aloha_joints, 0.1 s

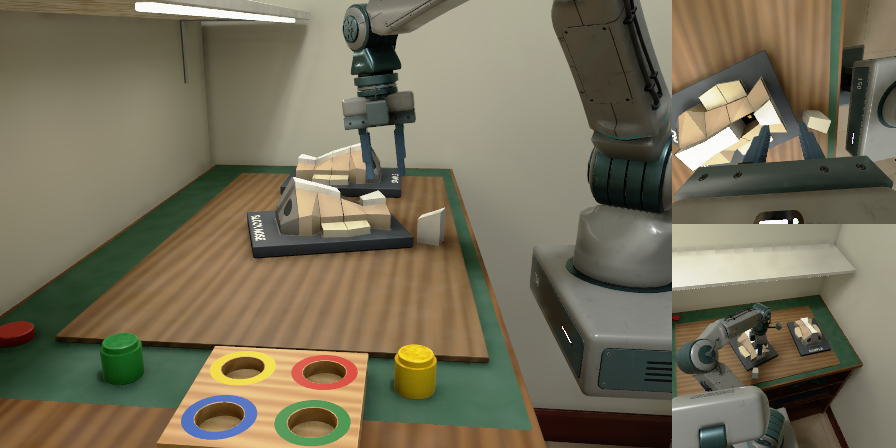R joints -56 41 -92 116 40 78 40, 429 -60 119, -12 5 -99, -99 4 13, 40. Torso joints 389. Base. Camera 409 924 334, 10 -95 -30, -99 -10 0
[-0.977, 0.721, -1.598, 2.030, 0.698, 1.363, 0.706, 0.36, 0.389, 0.000, 0.000, 0.000]

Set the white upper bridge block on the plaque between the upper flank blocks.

[-1.029, 0.615, -1.550, 2.088, 0.596, 1.300, 0.387, 0.36, 0.390, 0.000, 0.000, 0.000]
